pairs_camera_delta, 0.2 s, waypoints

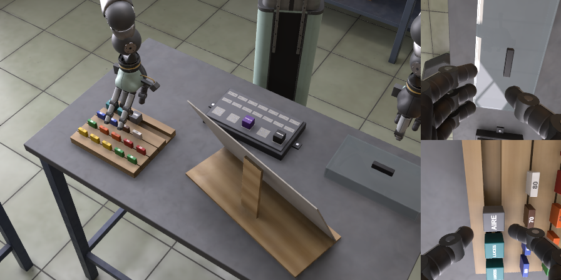R -217 -102 1584, 0 68 74, -52 63 -58, 36, tips 0 -28 145, 23 102 129, 0 26 146, -23 102 129. L 487 -29 1369, 5 61 79, -54 68 -49, 29, tips 0 24 145, 23 -23 147, 0 -23 147, -23 -23 147. Base. Camera 2075, -1 -66 -76

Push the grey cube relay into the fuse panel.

R: position x=-6 y=+10 z=+6 rotation rx=-0.4 ry=+1.3 rz=+2.2 grip=+1 thumb thumb_x=+0 thumb_y=-1 thumb_z=+0 index index_x=+0 index_y=+0 index_z=+0 middle middle_x=+0 middle_y=+0 middle_z=+0 ring ring_x=+0 ring_y=+0 ring_z=+0 | L: position x=+0 y=+0 z=+0 grip=+1 thumb thumb_x=+0 thumb_y=+0 thumb_z=+0 index index_x=+0 index_y=+0 index_z=+0 middle middle_x=+0 middle_y=+0 middle_z=+0 ring ring_x=+0 ring_y=+0 ring_z=+0 | base forward=+0 left=+0 turn_left=+0.0
